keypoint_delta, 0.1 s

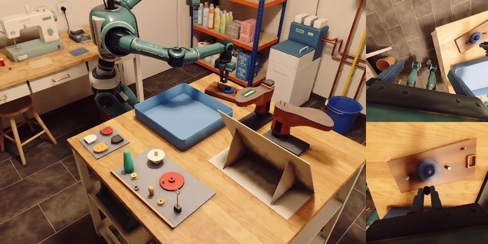R 232 873 1572, 1 100 -1, 84 -1 -55, 17. L 62 611 1876, 0 100 0, 21 0 -98, 110. Base. Camera 985, 0 60 80, 100 0 0

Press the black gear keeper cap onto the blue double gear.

R499500499515499491487500510 L499499499501501500501501500 B530514496
